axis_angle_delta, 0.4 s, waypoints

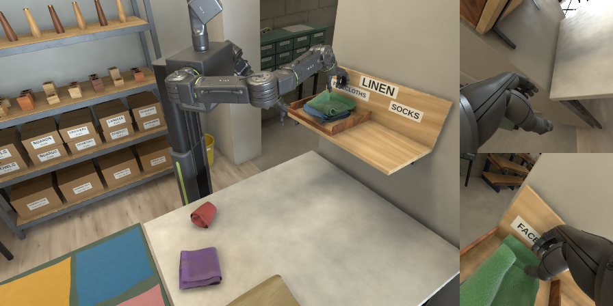R 564 176 426, 7 11 -99, 55 82 13, 30, tips 12 18 104, 18 61 105, 3 61 105, -11 61 102, -23 63 92. L 360 281 156, 13 0 -99, -99 1 -13, 60, tips 13 -3 104, 18 -76 105, 3 -75 105, -11 -76 102, -23 -77 91. Base. Camera 662 -978 907, -38 72 -58, 90 42 -8

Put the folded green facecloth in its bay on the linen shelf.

right position: -0.5 -0.9 1.4; rotation: 0.80 -0.60 0.02 2.2; thumb: 0.0 0.0 0.0; index: 0.0 0.0 0.0; middle: 0.0 0.0 0.0; ring: 0.0 0.0 0.0; little: 0.0 0.0 0.0
left position: 0.0 0.0 0.0; rotation: -0.09 -0.24 -0.97 0.4; gripper: 5.9; thumb: 0.0 0.0 0.0; index: 0.0 0.0 0.0; middle: 0.0 0.0 0.0; ring: 0.0 0.0 0.0; little: 0.0 0.0 0.0
base: 0.0 0.0 0.0
